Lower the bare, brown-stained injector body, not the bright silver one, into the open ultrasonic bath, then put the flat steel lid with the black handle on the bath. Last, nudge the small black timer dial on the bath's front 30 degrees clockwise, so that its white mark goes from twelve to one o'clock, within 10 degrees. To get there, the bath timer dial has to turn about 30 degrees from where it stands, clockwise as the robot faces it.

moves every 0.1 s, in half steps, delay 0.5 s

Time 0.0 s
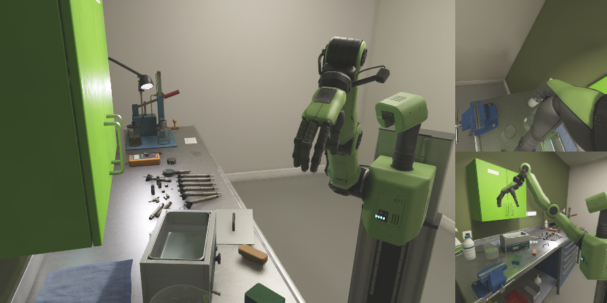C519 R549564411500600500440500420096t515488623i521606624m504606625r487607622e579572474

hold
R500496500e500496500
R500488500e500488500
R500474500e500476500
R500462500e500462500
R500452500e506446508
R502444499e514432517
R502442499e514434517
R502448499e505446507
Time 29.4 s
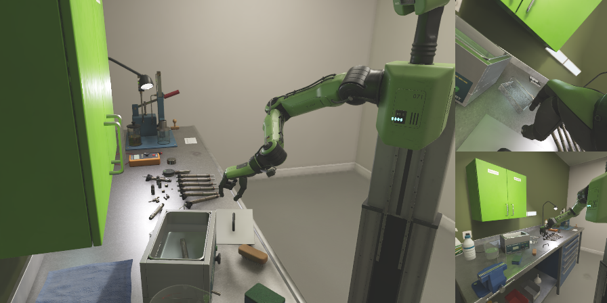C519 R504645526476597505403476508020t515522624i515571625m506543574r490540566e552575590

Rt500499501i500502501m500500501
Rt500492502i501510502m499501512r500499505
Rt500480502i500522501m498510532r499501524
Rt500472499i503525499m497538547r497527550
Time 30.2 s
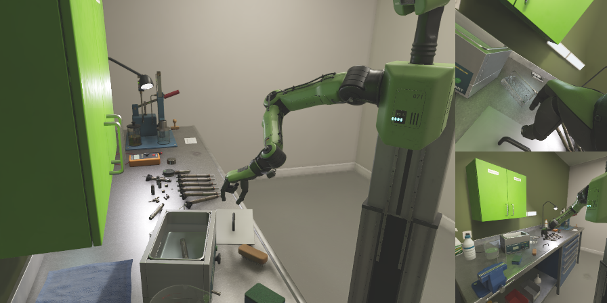C519 R505648528479598503403479508028t515518626i516578627m506543581r490539569e551573591

Rr500508498
R501502502t500507501i500487501m500492500r500495499
R502508503499498498500t500511501i500483501m500488500r500489500
R503516508499498496500t500515501i500485501m500488500r500488500
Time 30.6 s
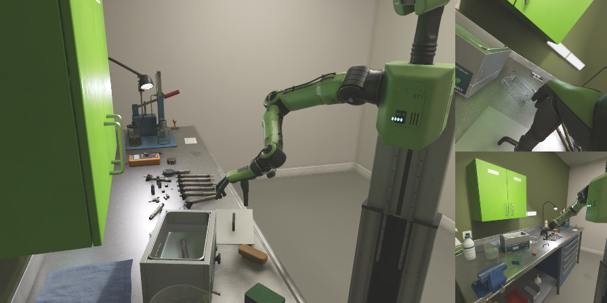C519 R505648528479598503403479508096t515489623i519603625m503601626r487595624e551573591

R504524509498498494500t500512500i500487500m500488500r500489500
R506534513497498492500t500512500i500487500m500488500r500489500
R506540515496498491500t500513500i500488500m500488500r500488500
R506544515494498492500t500512500i500488500m500488500r500488500
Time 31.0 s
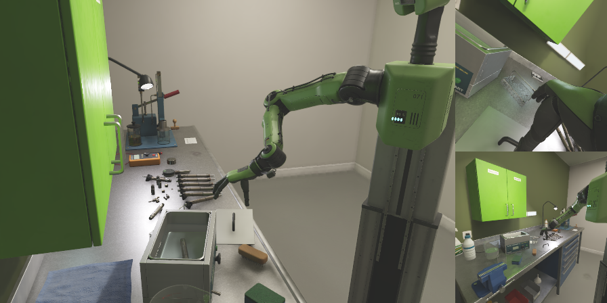C519 R505649528479598502403479508092t515492624i521598625m504600625r488600622e551573591

R505544514493498490500t500511500i500488500m500488500r500488500
R504542512491498491500t500510500i500495500m500488500r500488500
R501538509493498493500t500509500i500495500m500495500r500495500
R502534506493498493500t500504500m500495500r500495500
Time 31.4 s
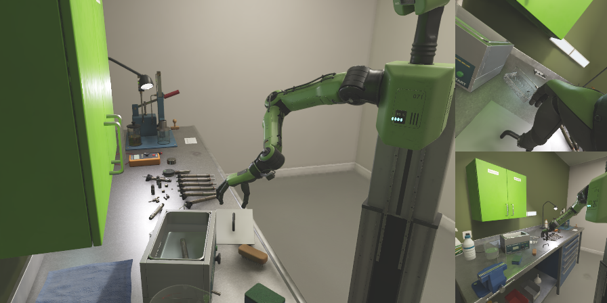C519 R506655530484599500402484506060t515508624i521580625m504585625r488585622e554575592

R502528503491498494500t500504500m500497500
R502522503492498496500m500499500
R500518503495498496500t501511498i500494499m500497499
R500514500496498498500t500503499i500499500m500499500
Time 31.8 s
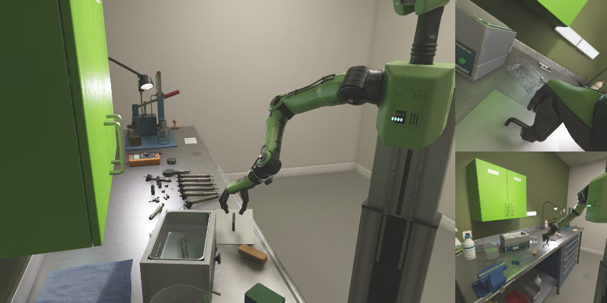C519 R507664533490599495401490506033t515521625i521569625m504570625r488570622e559580594

R499512498496496498500t500499500i500501500
R500508500t499496501
R500506500497498500500
hold
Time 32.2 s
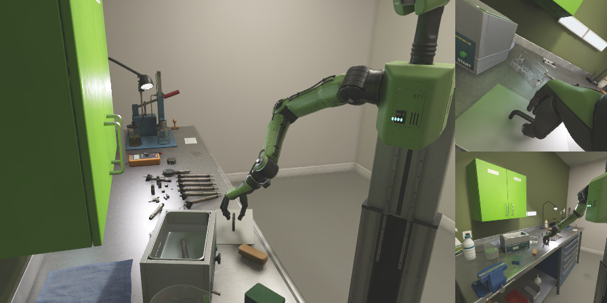C519 R508670534494599489400494504026t515526625i521566625m504567625r488567622e562582594

hold
hold
R500500500t500506500i500496500m500495500r500494500
hold
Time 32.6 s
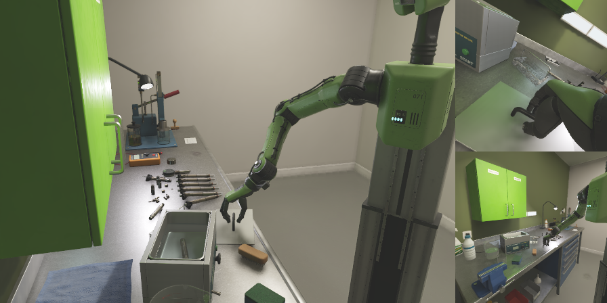C519 R507672534495599487400495502024t515527624i521566625m504566625r488567622e563584594

Ri500496500m500495500r500494500
Rt500505500i500496500m500495500r500494500
Rt500504500i500496500m500495500r500494500
Rt500504500i500496500m500495500r500494500
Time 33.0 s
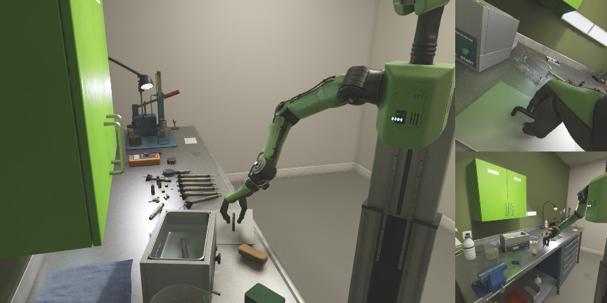C519 R507672534495599486400496502024t515527624i521566625m504566625r488567622e563584594

Rt500505500i500495500m500495500r500494500
Rt500505500i500495500m500495500r500495500
Rt500505500i500495500m500495500
Ri500495500
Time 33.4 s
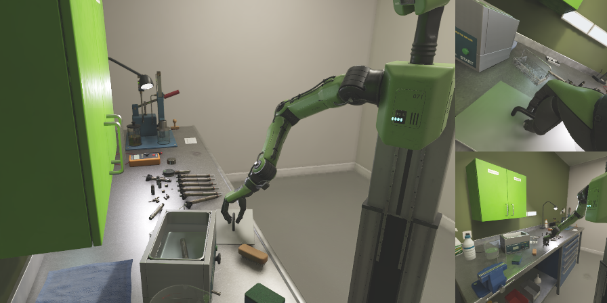C519 R507672534495599486400496502011t515534625i521561625m504559625r488559622e563584594

R500496500t500504498i500498499m500499499r500497499
R500490500t501509497i500496498m500499499
R502484499500502500500t502515494i500493496m500498498
R502474499500506500500t502515495i500492497r500497499
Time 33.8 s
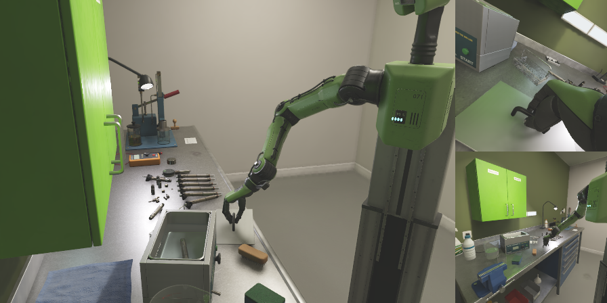C519 R507672534495599486400496502000t515539625i521555625m504553626r488552622e563584594

R502464499502508503500t501513495m500497499
R502452499503510505500
R503444498506514508500i499491497r501497499
R504438495508516511500
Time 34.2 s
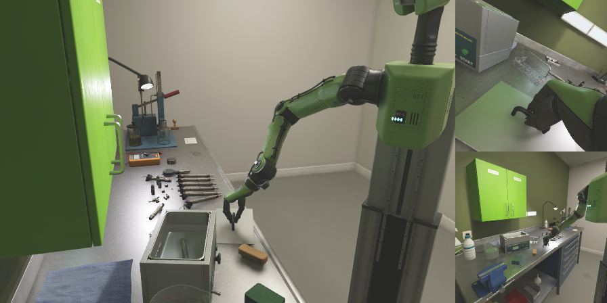C519 R507671534495599486400496502000t515541624i521555625m504551625r487551622e561582595

R505430489507520517500
R505422482505522521500
R503418476500526522500
R498418472498530521500
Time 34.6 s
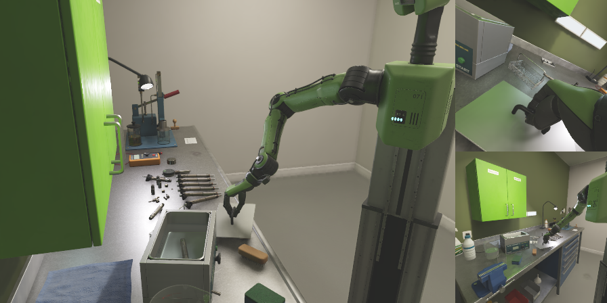C519 R507663534492599488401493509000t516543624i521555625m504550625r487550622e553571593

R490416465495530518500
R483416455493530515500
R477424446493524507500
R472438436494514499500
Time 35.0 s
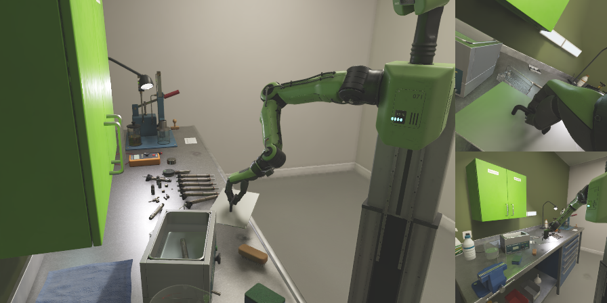C519 R507648531478597494405480523000t516543624i521554625m504550624r488549622e548567590

R468454430497502492500t500512496i499490496
R467466425501490487500
R463476423504482485500
R460480418506478484500
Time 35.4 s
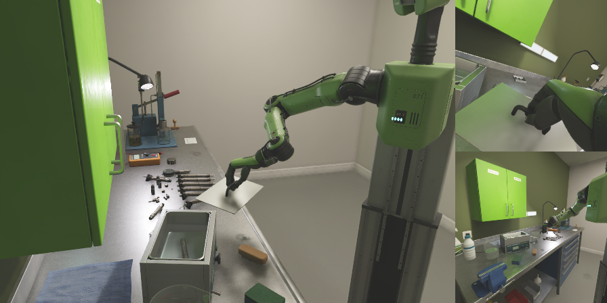C519 R504630523466594497415471544000t516543624i521555625m504550624r488549622e553586584

R455482412503476483500
R449484406500476486500
R446486406498476487500
R445488404496476491500
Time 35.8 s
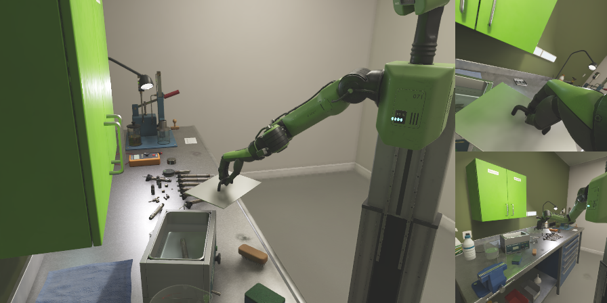C519 R498622507473596496413477544000t515542624i521554625m504550624r488549622e552602565

R448492405494476492500
R451498410494478495500
R457502418495480496500
R463506426493482497500
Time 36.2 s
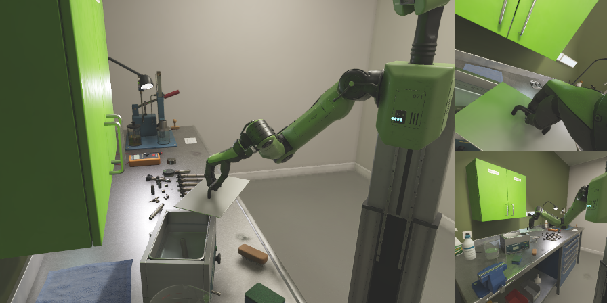C519 R488619488485599494405488528000t515542624i521554625m504550624r488549622e548607541

R470510440493488497500
R477514453496492498500
R484516470498494497500
R491516484
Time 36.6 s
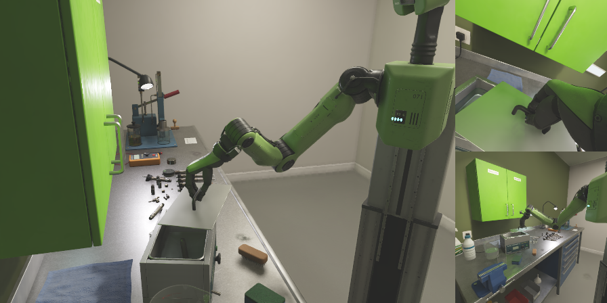C519 R477618468494599489401495512000t515542624i521554625m504550624r488549622e546604521

R497512495499500498500
R500504500500500500500
hold
hold
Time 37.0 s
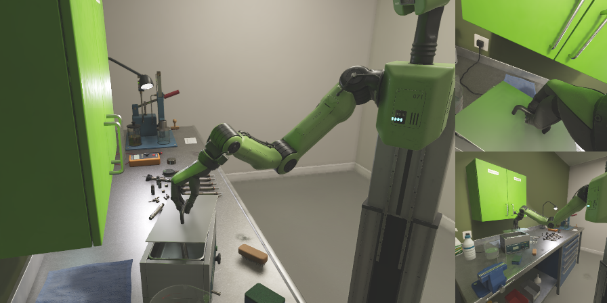C519 R471621456498599486400499503000t515542624i521554625m504550624r488549622e545601511

hold
hold
hold
hold
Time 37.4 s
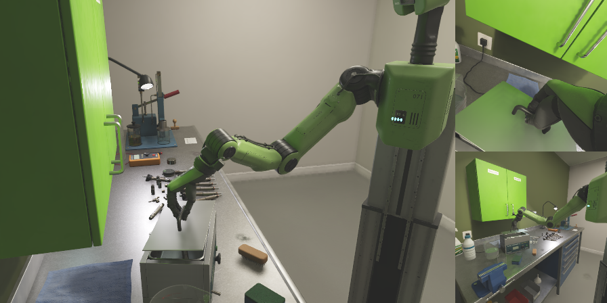C519 R471623454499599486400500502000t515542624i521554625m504550624r488549622e545601511

R501504502
R501512502500498503500
R501522502500496503500
R503526500
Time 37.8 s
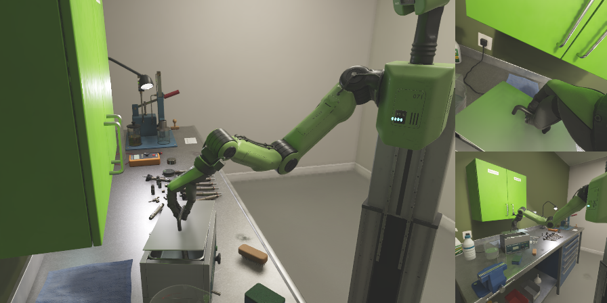C519 R470623454499599486400499502000t515542624i521554625m504550624r488549622e545601511

R503524500501498502500
R503518500500498503500
R503512500500498503500
R501508502
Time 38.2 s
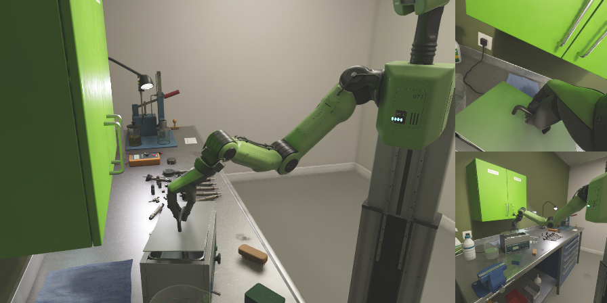C519 R470625455498599486400498501000t515542624i521554625m504550624r488549622e546602512

R500502500
hold
hold
hold
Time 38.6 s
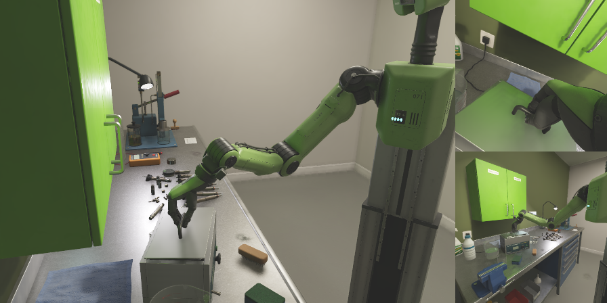C519 R471630455497599485400497499000t515542624i521554625m504550624r488549622e547604513

Rt500509497i499493497
Rt500503499i500497499m500499500r500499500
R502496499t500499500i500501500m500501500r500501500
Rt500498500i500502500m500503500r500502500
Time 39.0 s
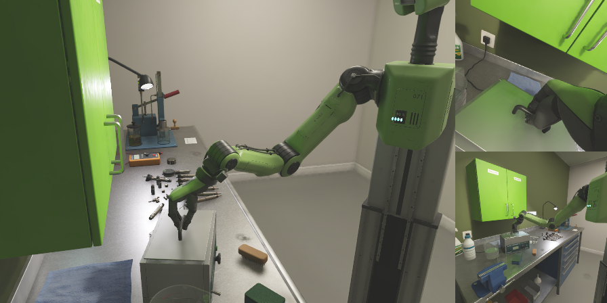C519 R471631455497599485400497499000t515542624i521554625m504550624r488549622e547604514

R500494500t500497500i500503500m500504500r500504500
Rt500496500i500504500m500505500r500505500
R500492500t500487500i500513500m500513501r500516499
R503490500501498502500t500479499i500519500m500516500r500519499
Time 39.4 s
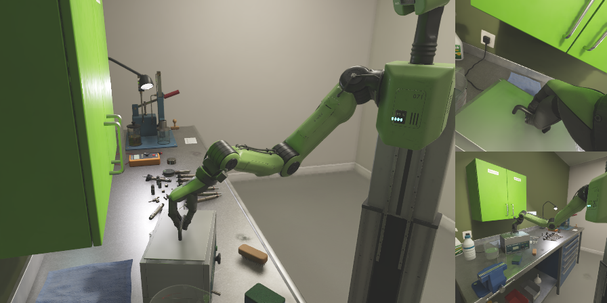C519 R471631455497599485400497499000t515542624i521554625m504550625r488549622e547604513

R500486500t500482500i500515500m500515500r500515500
R500480500502496503500t500489500m500512500r500512500
R502466499506490505500t500497500
R507458500510484508500r500504500
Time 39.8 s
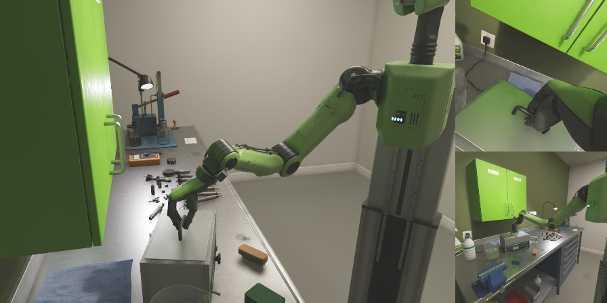C519 R471630455497599485400497499004t515537624i521558625m504555625r488554622e547604513

R524454503512478511500m500502500
R543458506516472516500
R567474512521464517500
R582492513524458517500
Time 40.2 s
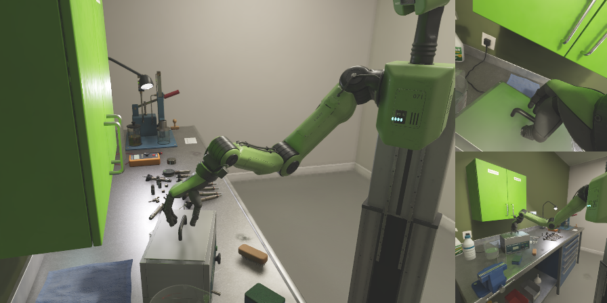C519 R471626455495599487400495496040t515518624i521575625m504572625r487573622e547603513

R591506512526454516500
R591512512527452518500
R587522512527452518500
R581530511527452518500
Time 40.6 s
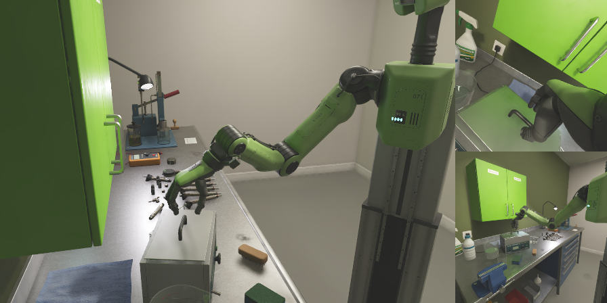C519 R477617456487599495404487477042t515518624i521575625m504575625r487576622e549607517

R573540510527452518500
R565550509527452518500
R549564507527454518500
R535574505528454519500
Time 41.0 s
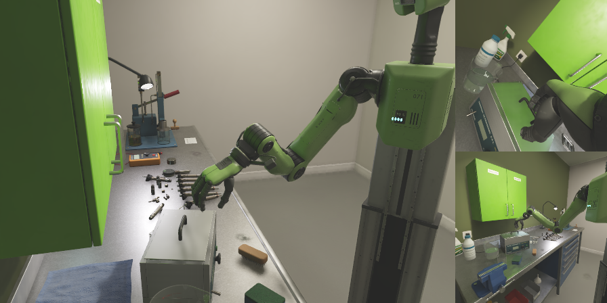C519 R495618460473596508419482443042t515518624i521575625m504576625r487576622e558616526

R521578502528458519500
R508576501525462519500
R502568499523468518500
R500556500519472516500
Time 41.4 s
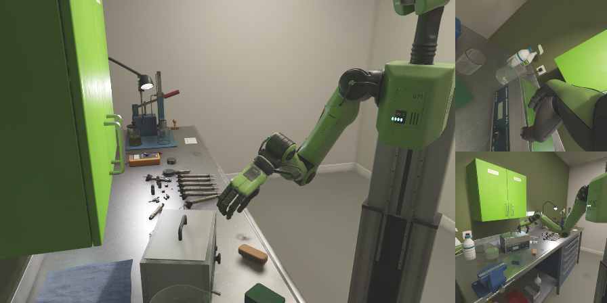C519 R509627463456589514447487416042t515518624i521575625m504576625r487576622e570623535

R500540500512480511500
R500524500507488507500
R500512500
hold
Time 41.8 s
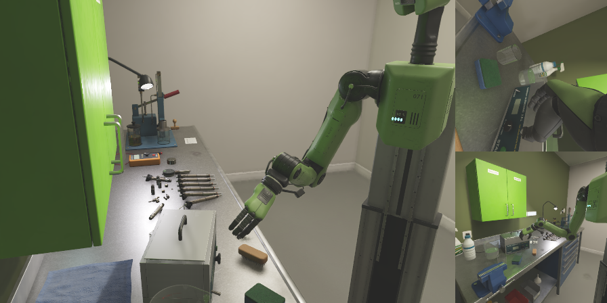C519 R511643464440579515476500403042t515518624i521575625m504576625r487576622e579626540

R500500500500500500500
hold
R500500500
Rt500497501i500504501m500496498r500499500
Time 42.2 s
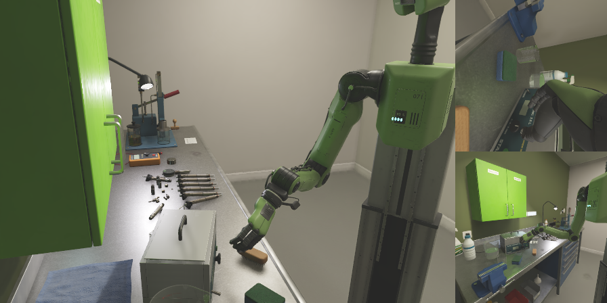C519 R511650464432572513488507401042t515518624i521575625m504576625r487576622e582627541

Rt500487502i498514502m500481487r500486494
Rt500477501i496524500m501473471r502468475
Rt500474498i495525497m502474456r503466456
Rt500481497m502486467r503480457
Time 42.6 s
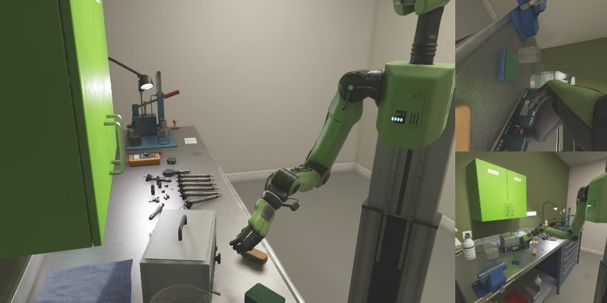C519 R511650464432572513488507401042t515518624i521575625m504576625r487576622e582627541

Rr501494472
Rm501498493r500501488
Rm500500495r500500493
Rt500502501i499498501
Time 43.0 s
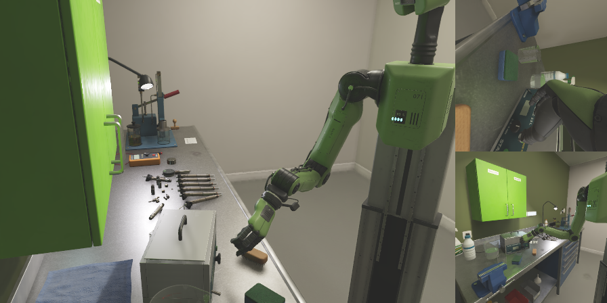C519 R511650464432572513488507401056t515502626i518594627m505552604r487552607e582627541

Rt500514502i499485502
R497502500501498502500t500516501i500483501
R494508499502496503500t500513501
R490514500503494505500i500490500
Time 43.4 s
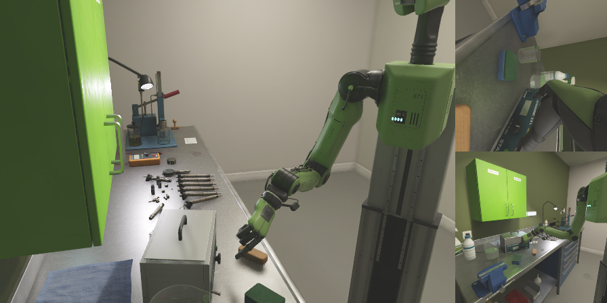C519 R511650464432572513488507401071t515488623i516605624m506543577r490540569e582627541

R484520501505494507500i500487500
R477526502507494507500t500500498i500487501
R472530502510494508500t500506499i500494500
R472532502510494508500t500509500i500496500
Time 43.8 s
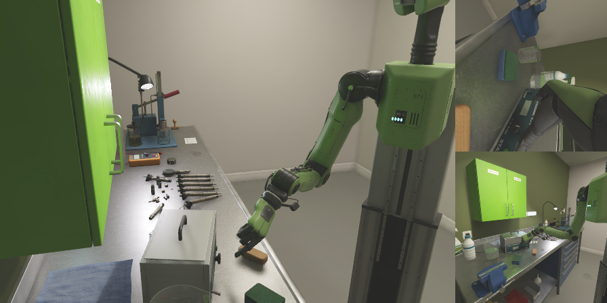C519 R510650464431572513489508401052t515499625i515590625m506544575r490540566e582627541

R472532502507494507500t500510500
R474528501506494505500t500510500
R477524502506494505500t500500499i500497500
R481520504505496507500t500504499i500492499m500500498r500501499
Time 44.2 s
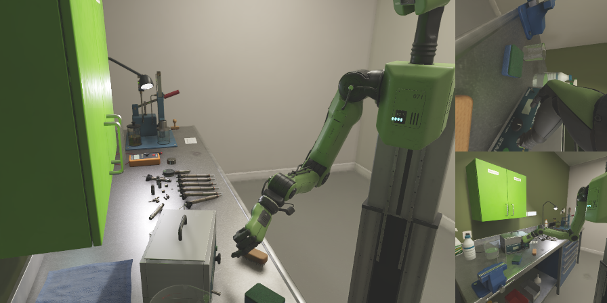C519 R506655464428568513493512401040t515504625i515576626m506544575r490540566e580626541

R485516503503496505500t500500499i500499500m500500499r500501500
R488512501503496505500t500507500i500496499
R493508500503496505500t500503500i500504500m500500501r500500501
R496504501t500503500
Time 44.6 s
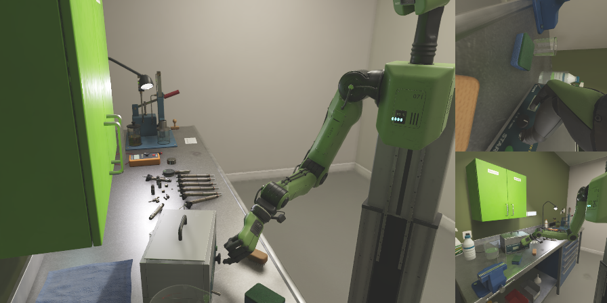C519 R500661464424563514496517402028t515516625i515574626m506543574r490540566e579626539

R498502501501498502500
hold
hold
Rt500504500i500496500
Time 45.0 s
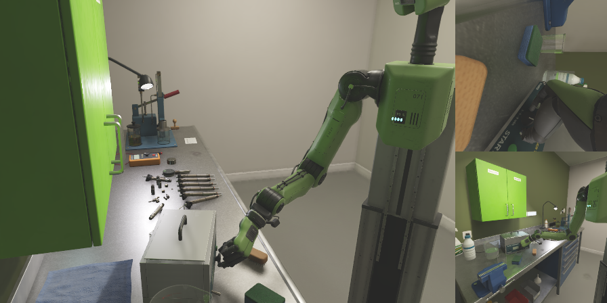C519 R497665465421560513499520402023t515519624i515570625m506543573r490541566e578626539

hold
hold
Rt500503500i500496500
Rt500498500
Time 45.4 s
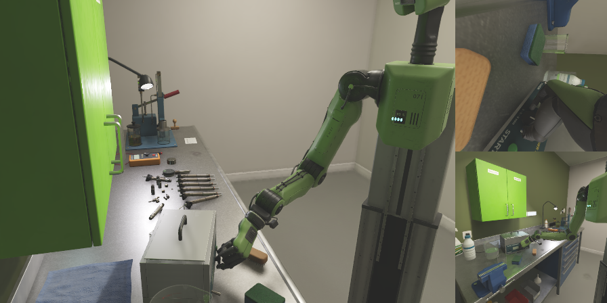C519 R496665465420559513500521402023t515520624i515573625m506543574r490540566e578626539

Ri500496500
Rt500501500i500499500
Rt501512498i501490497m500500499r500500498
Rt501521495i502481494m500500497r500500497
